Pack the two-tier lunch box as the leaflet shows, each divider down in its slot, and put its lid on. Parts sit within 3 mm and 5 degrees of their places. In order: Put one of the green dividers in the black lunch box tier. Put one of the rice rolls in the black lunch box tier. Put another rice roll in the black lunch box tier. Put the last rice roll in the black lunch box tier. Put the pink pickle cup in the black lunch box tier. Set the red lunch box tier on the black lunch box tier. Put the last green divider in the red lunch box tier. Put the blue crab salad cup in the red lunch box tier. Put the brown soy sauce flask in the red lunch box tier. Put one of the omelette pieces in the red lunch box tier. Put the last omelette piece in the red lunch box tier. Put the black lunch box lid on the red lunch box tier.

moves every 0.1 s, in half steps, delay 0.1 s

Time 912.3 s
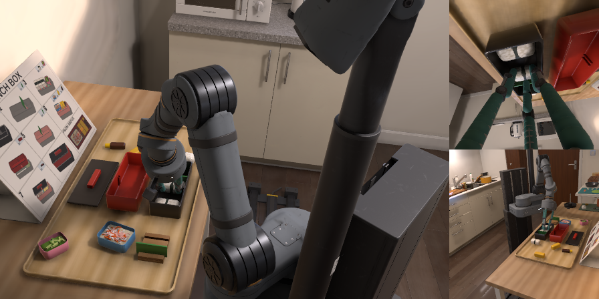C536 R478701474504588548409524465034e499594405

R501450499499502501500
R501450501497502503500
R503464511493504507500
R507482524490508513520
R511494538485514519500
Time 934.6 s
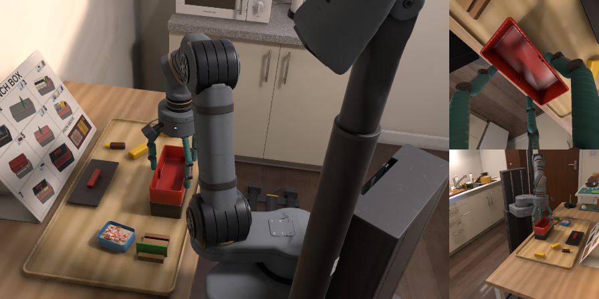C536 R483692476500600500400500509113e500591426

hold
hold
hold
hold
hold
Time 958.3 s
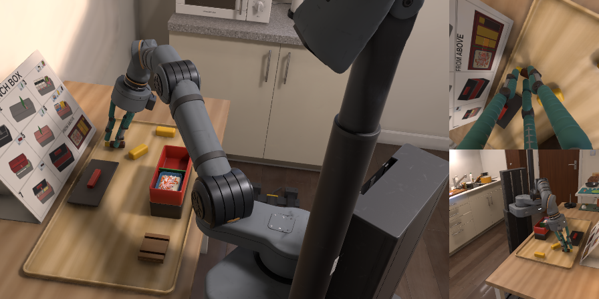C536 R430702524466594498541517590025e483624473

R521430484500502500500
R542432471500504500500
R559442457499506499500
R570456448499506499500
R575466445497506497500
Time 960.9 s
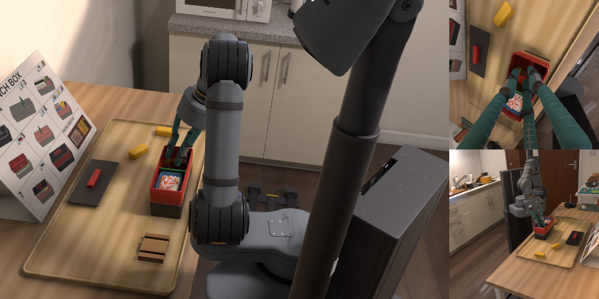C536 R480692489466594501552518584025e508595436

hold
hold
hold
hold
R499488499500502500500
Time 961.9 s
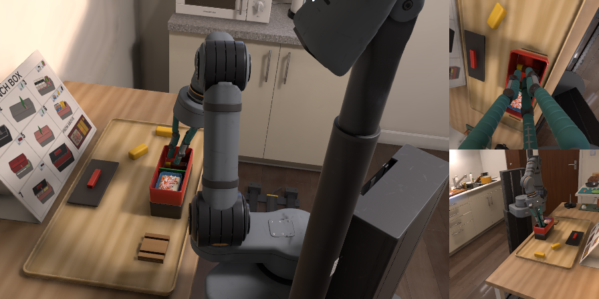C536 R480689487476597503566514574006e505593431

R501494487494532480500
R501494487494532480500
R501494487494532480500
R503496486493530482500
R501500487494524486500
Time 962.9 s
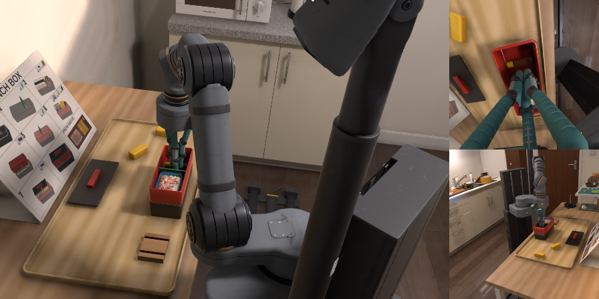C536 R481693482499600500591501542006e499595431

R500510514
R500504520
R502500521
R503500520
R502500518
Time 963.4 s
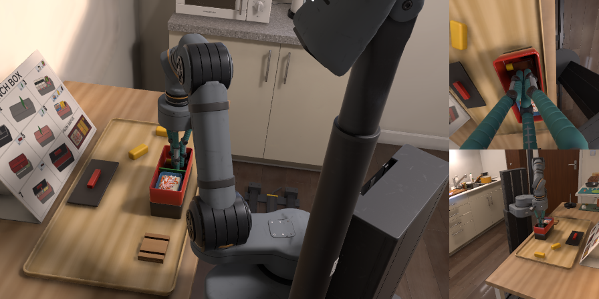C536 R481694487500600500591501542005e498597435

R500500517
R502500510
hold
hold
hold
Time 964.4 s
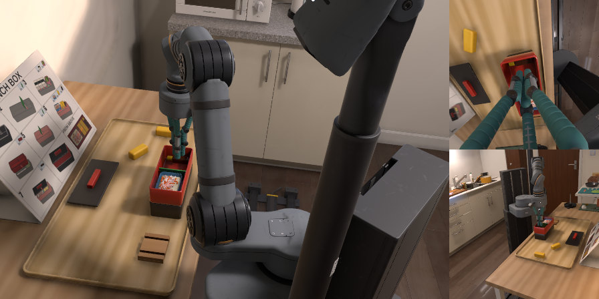C536 R481685490499600500591501542006e499595436

R496462521502494510540
R495486545505488515540
R493504565507484521540
R491516578509482525536
R492520586510480527500
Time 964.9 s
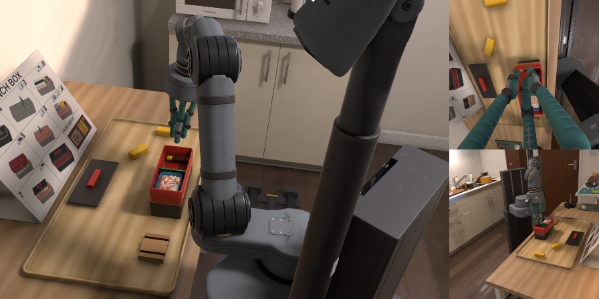C536 R480679501486599504585510552023e502595439

R492522586512480528500
R492520586513480529500e525532569
R492520586513482529500e527540573
R492522586512482528500
R492522586512480528500
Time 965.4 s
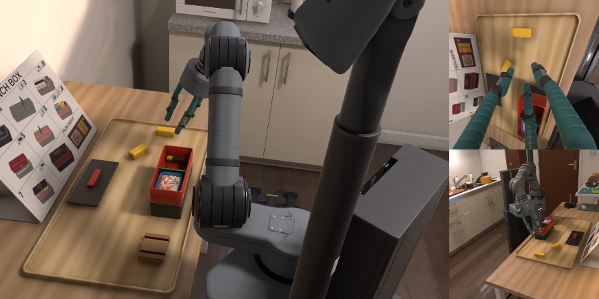C536 R477685526458590508567525570047e510605463

R490524585512480528500
R482530577512484528500
R474536564510486524500
R475534540507492515500
R479528516506496508500
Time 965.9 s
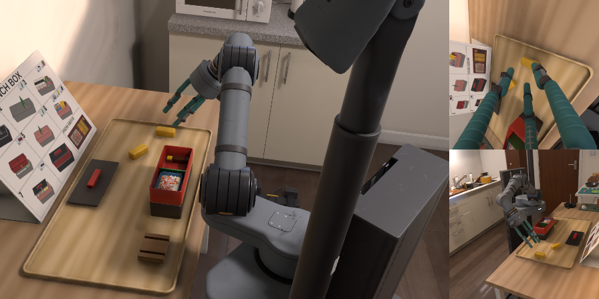C536 R472694544439579507550532581047e516618482

R486514503
hold
R501502501
hold
R497502500
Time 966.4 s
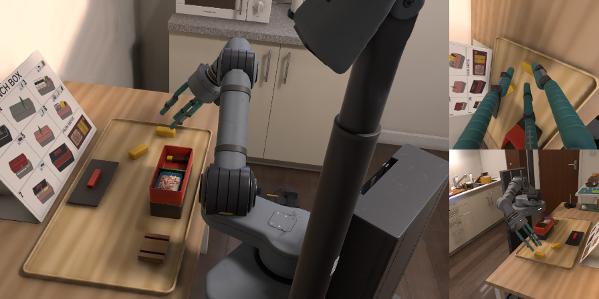C536 R471696545438578508549531582047e516620483

R492510503499498501500
R485520505499496501500
R480528506
R479528505501498501500
R480524500
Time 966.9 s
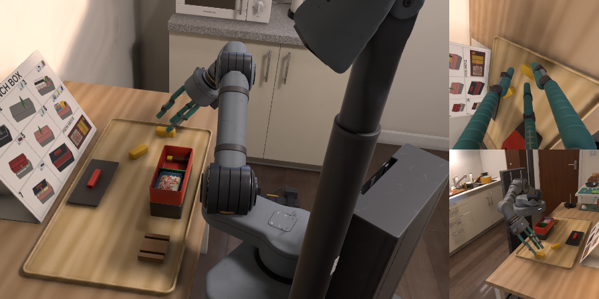C536 R467701546437577506547532583047e514624486

R486516500500500500500
R493508502
hold
hold
R500500500500500500481
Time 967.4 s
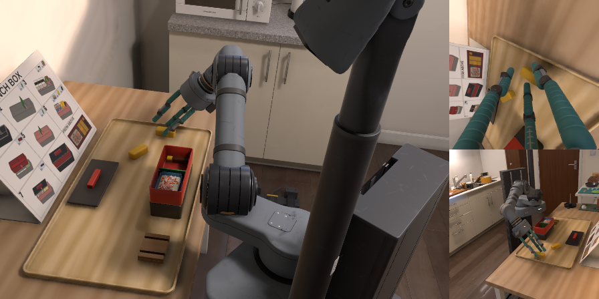C536 R465703546437577506547532583047e513625486

hold
hold
hold
hold
hold
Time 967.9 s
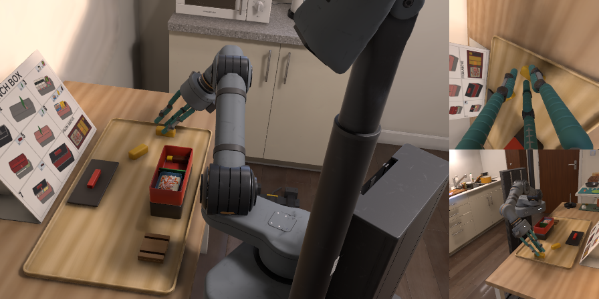C536 R465703546437577505547532583031e513625486

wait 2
R500484500
R500466497
R505448480
R508440460
R513444438
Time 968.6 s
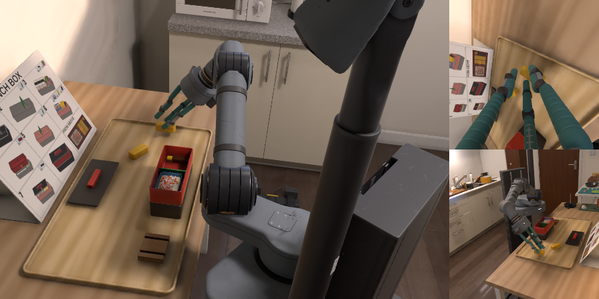C536 R465697544437577506547532582031e513621484

R516456418
R518464409
R518464406e501456421
R518466409
R517466408
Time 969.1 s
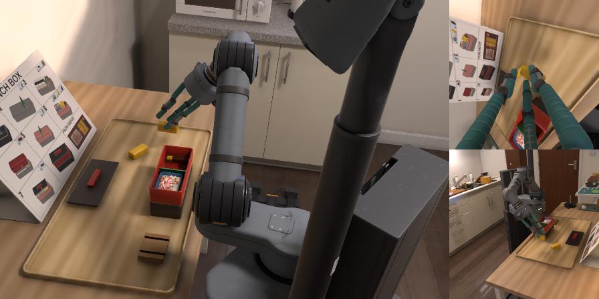C536 R470683521437577507547531582031e514604458

R518466409
R520466408
R520466408
R517470411499496499500
R514488422
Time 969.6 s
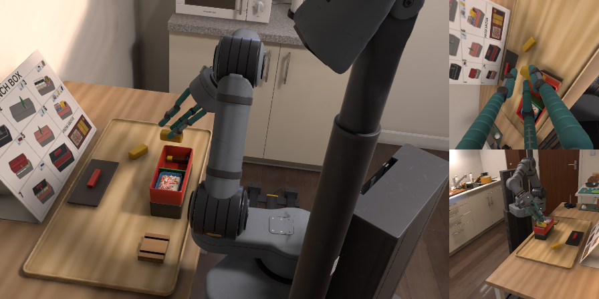C536 R475674499437577507547531582031e514595440

R512506436
R508520463
R504526484
R501518496
hold
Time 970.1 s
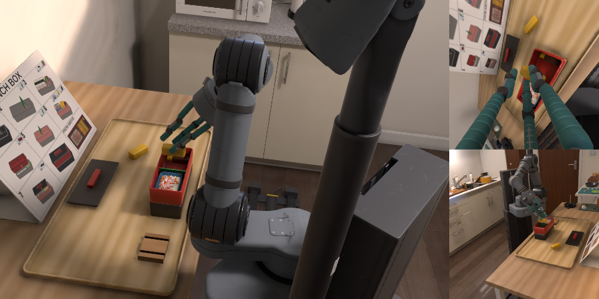C536 R478677485437577506546531583031e514591430

hold
hold
R501516501500498500500
R501534501500496500500
R501546501
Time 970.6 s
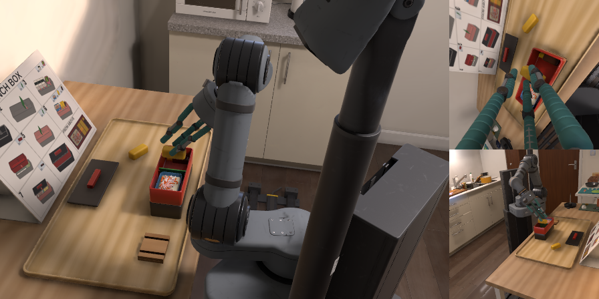C536 R478679485437578505545531584031e515592432

R501552501
R500542500
R500528500500500500510
R501514499499500499505
hold
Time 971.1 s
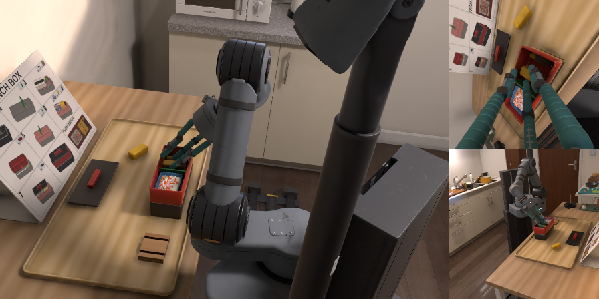C536 R478690485437577504544532584036e516595437

hold
R500500500
hold
hold
R500488500501500499500
R501476501503498497472
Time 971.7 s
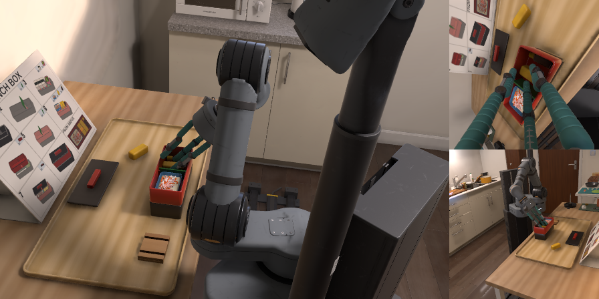C536 R478690485437578504545532584036e516595437

R501480504503492489500
R502492507503486483500
R499500510504482476500
R502500510505480472500
R502500510507480473500
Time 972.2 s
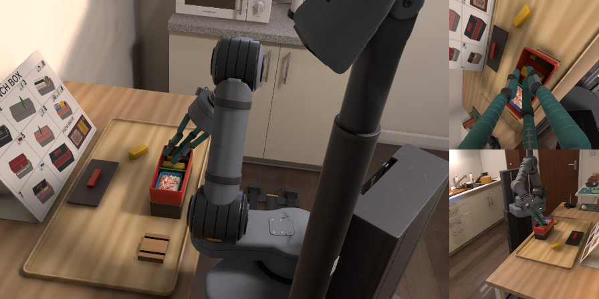C536 R478687487447585500540524588016e512594435

R502500510507480473500
R503502511505480472500
R502502513505480472500
R502500513507480473500
R502500510507480473500
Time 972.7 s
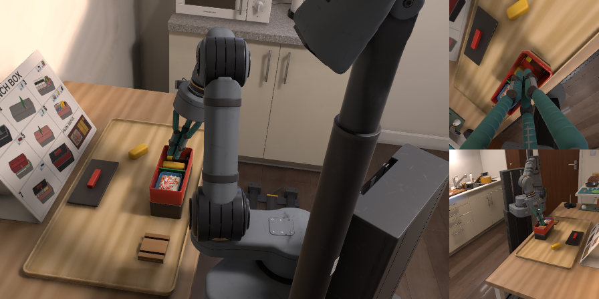C536 R479687490475597497525509596006e504594437

R502500510505480472500
R502500510507482473500
R502506510505486480500
R503512506503488486500
R503524503501494493500
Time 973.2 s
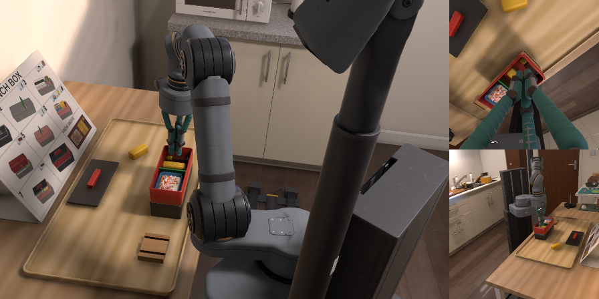C536 R479687492496600500511501599006e499596438

R499530499
R501520490
R501506484
R501500482
R501500482
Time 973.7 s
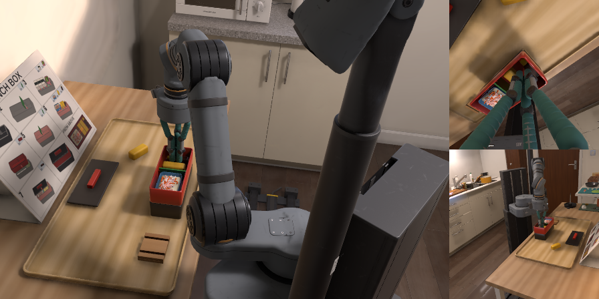C536 R480692491499600500509500600006e497597438

hold
hold
hold
R500484500
R500466500
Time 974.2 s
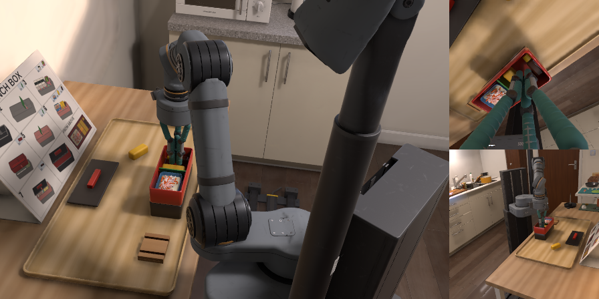C536 R480692489499600500509500600006e498596436

R500448500
R497440503499498501500
R488452513496492504500
R476474527493486507540
R460500547489480509500
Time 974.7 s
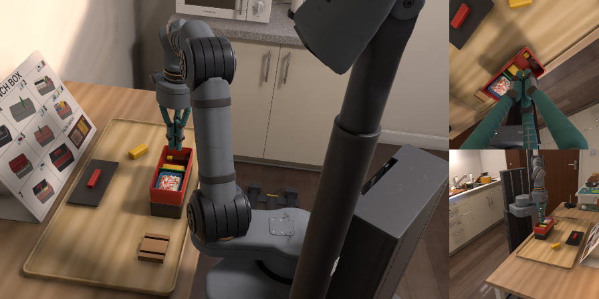C536 R478679490497600499505501600006e499594438

R445516563488476513500
R439524572486472517500
R438526573486472517500
R438526573488472519500
R436528572488472519500
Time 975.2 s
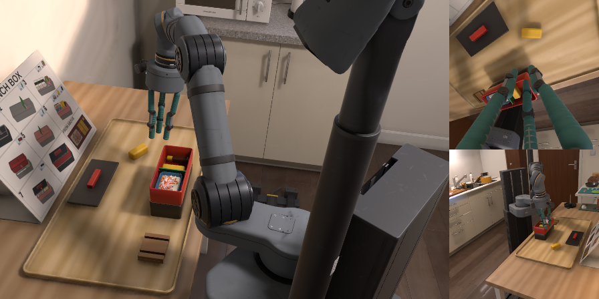C536 R463683508488598485480513597038e494607467

R442538560489474517500
R448548545490478516500
R464544520493488513500
R482534505497494509500
R493516499
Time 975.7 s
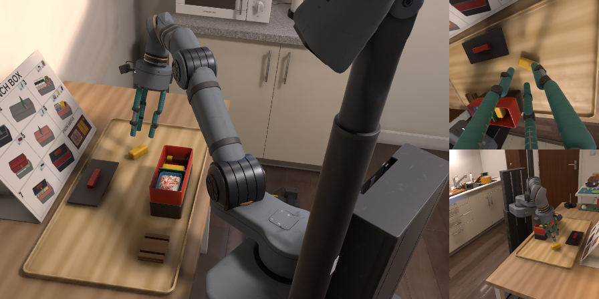C536 R451693519481594473461518590046e491623486

R496504499
hold
hold
R497512497
R494522492
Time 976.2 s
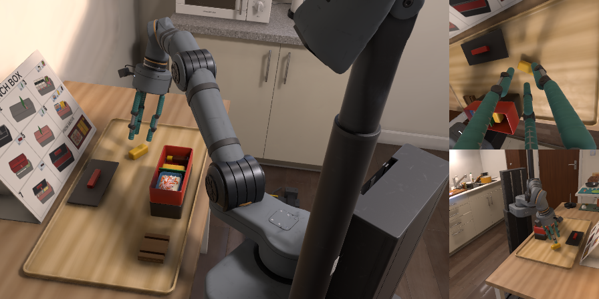C536 R450695518480594473460517590046e490624485

R491530489e488510483
R491534489
R491528492
R496520496
R497512497
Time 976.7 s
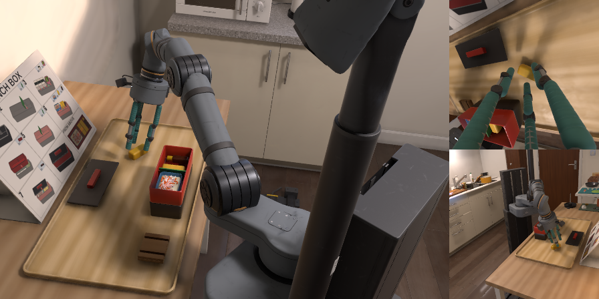C536 R448703516480594473460517590046e488626483

R500504497
R500500500501500501500
R500498500501500501482
hold
R500500500
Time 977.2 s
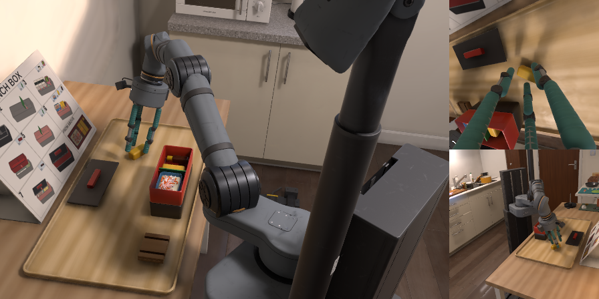C536 R447704515479594473459517590044e488626482

hold
hold
hold
hold
hold
R500484500
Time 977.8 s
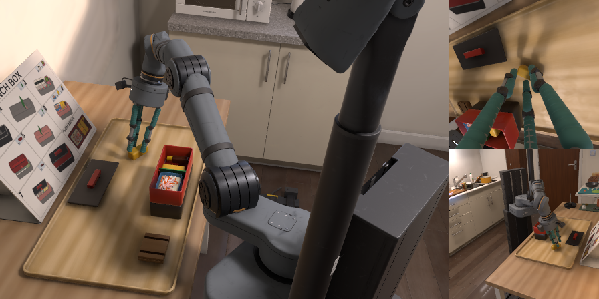C536 R448704516479594473460517590031e488626482

R500466500500502500500
R506442497499510499500
R511424488499518499500
R522424480496526499500
R531434471496532499500
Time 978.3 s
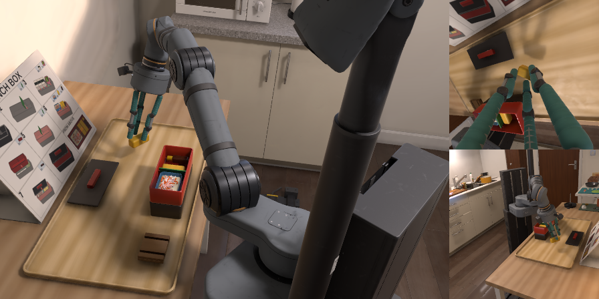C536 R449690514477594475469517594031e490619480

R533450468494534497500
R536460465494532497500
R536470465494532497500
R539476465496534496500
R539480465496534496500
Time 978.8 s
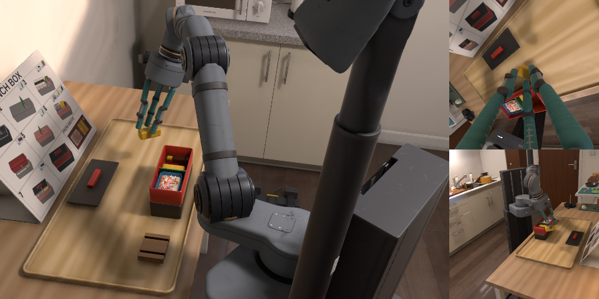C536 R460677505470593481504521598031e499604462

R540482464494532497500
R540484464494532497500
R540484464496534496500
R539486465496534496500
R539490465496532496500
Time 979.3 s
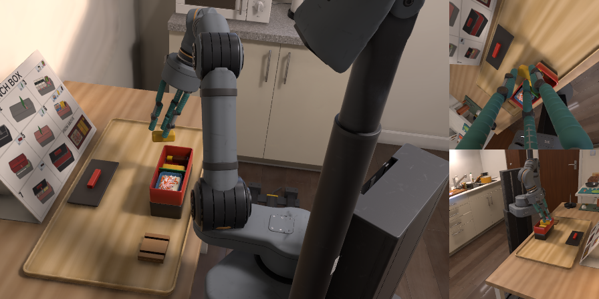C536 R471672495466593488535524591031e505596446

R535502470496530499500
R529514475496526499500
R518524484497518497500
R508526494497510497500
R501518499499504499500
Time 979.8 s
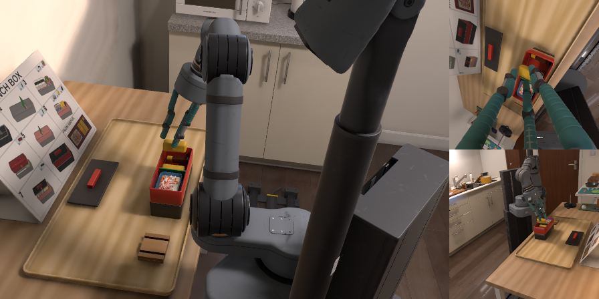C536 R477676490465593493553526581031e507593438

hold
hold
hold
R501512501500502500500e499512499
R504526501e501510499
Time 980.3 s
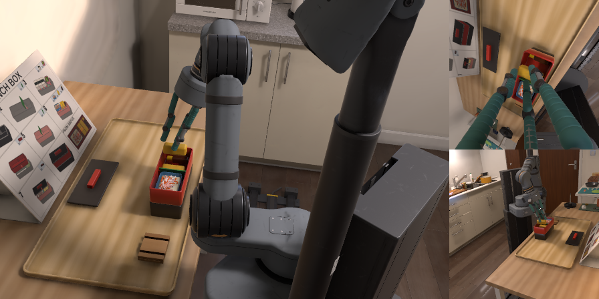C536 R478677490465593493554526580031e507593438

R504536499e500510503
R501538501e500508506
R500532500
R500524500501500499510
R500512500501500499505
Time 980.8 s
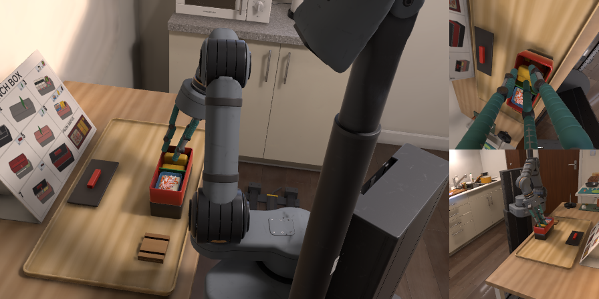C536 R478687490465594493554526580033e507596440

hold
hold
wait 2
R500486500
R501474499500500500471
R501474493501500493500
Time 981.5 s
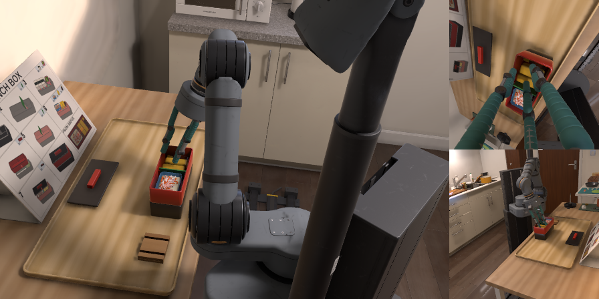C536 R478685490466594493554526580036e507596439

R500484489503500486500
R500498483505498477500
R501508479507498470500
R501510476505498469500
R501512479505498472500
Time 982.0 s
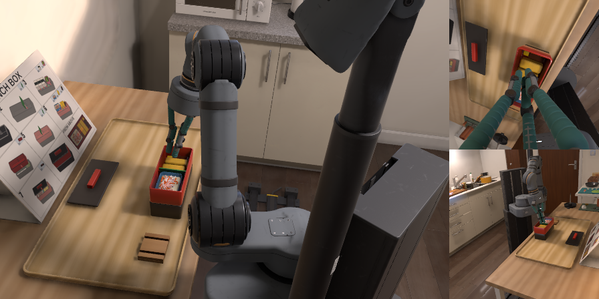C536 R478684485484599497557512581004e502594432

R501516484505498477500
R501518490504498484500
R500522494503500491500
R500524497500500497500
R501514499
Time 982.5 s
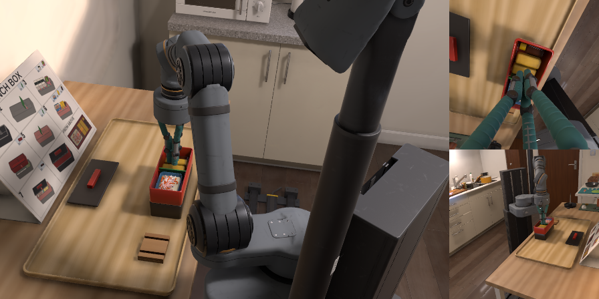C536 R478689482500600500558500582004e498595430

R500504500
hold
hold
R500504500
R500506500
R500508500
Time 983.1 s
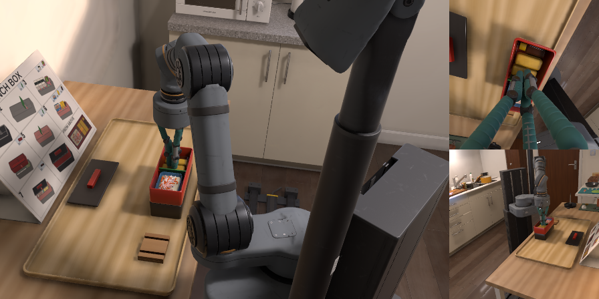C536 R479690482499600500557500582004e498595430

R500506500
R503504500
R504504499
hold
hold
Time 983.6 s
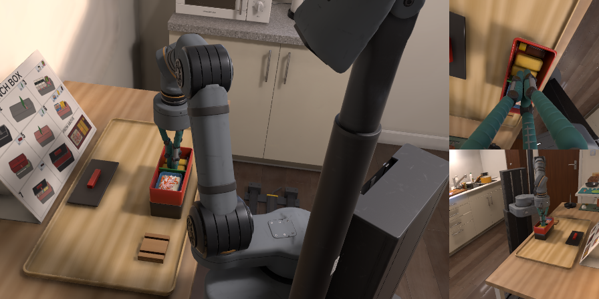C536 R479691482499600500557500582003e498595430

hold
R503490500
R503476500
R500460500
R499456499
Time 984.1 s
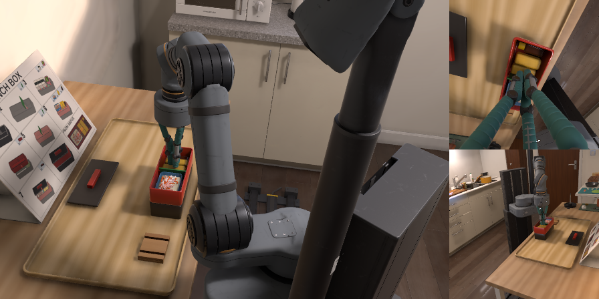C536 R479688482499600500557500582004e498595429

R489466500500500506500
R476480499500500511540
R459490499502502518540
R441494498502502524540
R431498497503500528540
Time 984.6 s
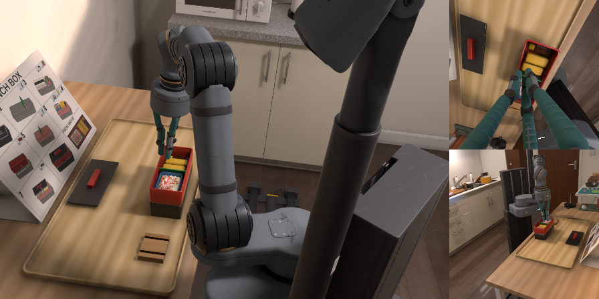C536 R470681482487599501558507581019e499593427

R425500497503500531540
R422502497503502534540
R419506497503502534540
R416512497503502531540
R415518499503500531540
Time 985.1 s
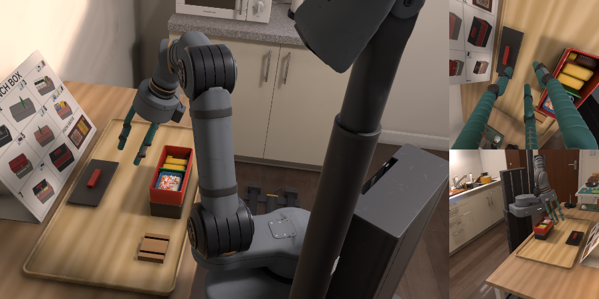C536 R451682481461592504555520581059e499593425

R415528502505500530535
R419536503505502527500e482532513
R431542503502502521500e480538514
R445544502502502516500
R463536503502502510500
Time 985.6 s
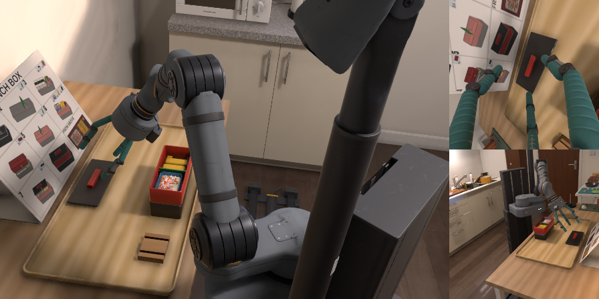C536 R430691481442581506549530582098e495600429

R479524502
R492512500503500503500
hold
hold
hold
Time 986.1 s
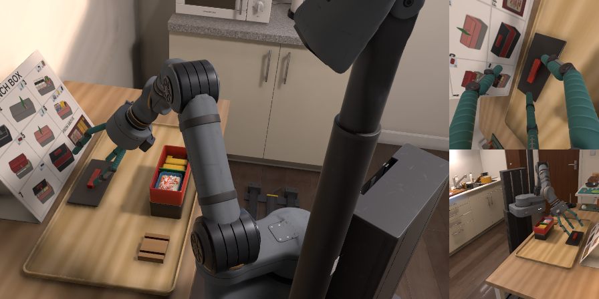C536 R426695482439579507549530582098e492604431

R493510502
R487520502
R482526502
R480526503499500499500
R484524502
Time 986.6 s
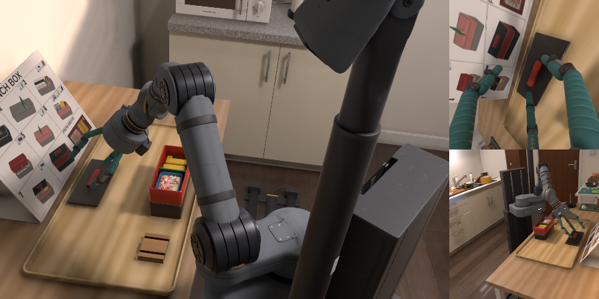C536 R423699482439579507549531582098e490607433

R487518502
R492508500501500501500
hold
hold
R503500500500500500481
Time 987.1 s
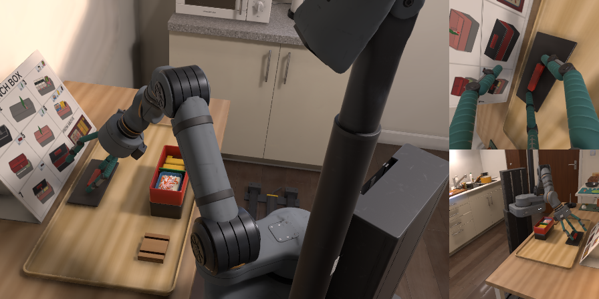C536 R420703482439579506549531582098e488609435

hold
hold
hold
hold
hold
hold
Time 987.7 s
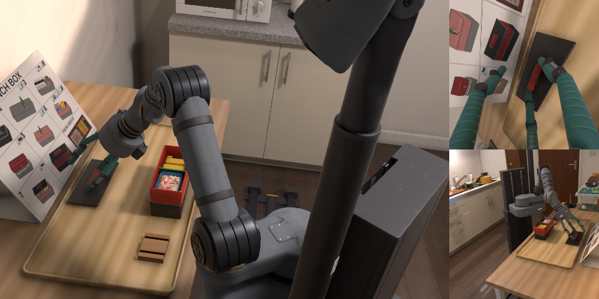C536 R421703482439579506548531582082e488609435

hold
R500484500
R503468500
R517454500
R534444497499498501500
R555436495
